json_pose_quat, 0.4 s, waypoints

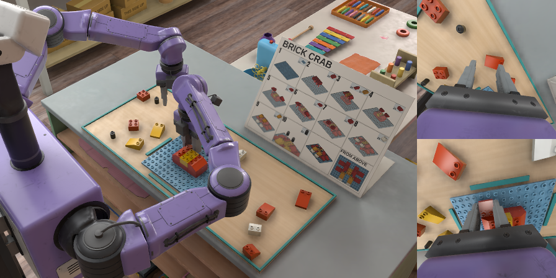R 498 16 38, 0 0 -100, 11 -99 0, 30. L 567 190 69, 0 -1 -100, 74 -67 1, 46. Base. Camera -112 -772 1004, 47 55 -68, 76 -65 0
{"right": {"position": [0.498, 0.016, 0.038], "rotation": [0.000, -0.999, -0.054, -0.002], "gripper": 0.030}, "left": {"position": [0.567, 0.190, 0.069], "rotation": [0.003, 0.915, 0.404, 0.000], "gripper": 0.046}, "base": [0.000, 0.000, 0.000]}

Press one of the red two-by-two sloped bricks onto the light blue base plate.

{"right": {"position": [0.498, 0.017, 0.027], "gripper": 0.000}, "left": {"position": [0.566, 0.191, 0.069], "rotation": [0.001, 0.913, 0.407, 0.003]}, "base": [0.000, 0.000, 0.001]}
